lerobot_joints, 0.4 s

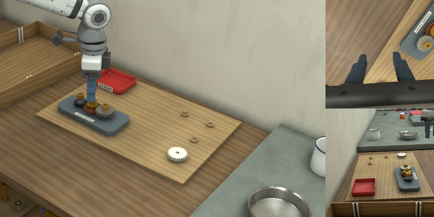R joints 29 12 104 0 64 24, 467 -229 204, 0 0 -100, 80 60 0, 45. Torso joints 480. Base. Camera -466 -998 948, 72 43 -54, 55 -83 9
{"j1.pos": 29.2, "j2.pos": 11.7, "j3.pos": 104.0, "j4.pos": -0.2, "j5.pos": 64.4, "j6.pos": 24.3, "grip.pos": 41, "t1.pos": 480.0, "forward.pos": 0.0, "left.pos": 0.0, "turn_left.pos": 0.0}

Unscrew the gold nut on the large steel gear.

{"j1.pos": 23.3, "j2.pos": 18.6, "j3.pos": 94.9, "j4.pos": -0.1, "j5.pos": 66.5, "j6.pos": 75.9, "grip.pos": 29, "t1.pos": 479.9, "forward.pos": 0.0, "left.pos": 0.0, "turn_left.pos": 0.0}
